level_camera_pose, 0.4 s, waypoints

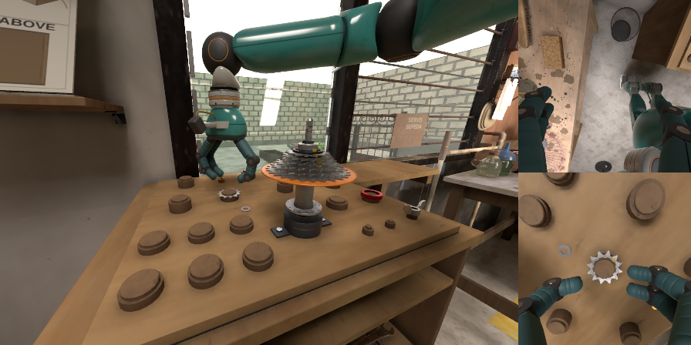R -66 121 369, 0 100 0, -88 0 48, 49, tips 0 -34 131, 12 33 132, -12 33 132. L -419 -181 -101, 0 100 0, 87 0 50, 126, tips 0 75 145, 12 -74 147, -12 -74 147. Base. Head -30 16. Camera 180, 0 27 96, 100 0 0
R483530342500600500412500548049t500500500i500500500m500500500 L395455225500600500587500550126t500500500i500500500m500500500 B500500500 E500500

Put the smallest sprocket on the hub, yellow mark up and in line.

R483539342500600500412500548050
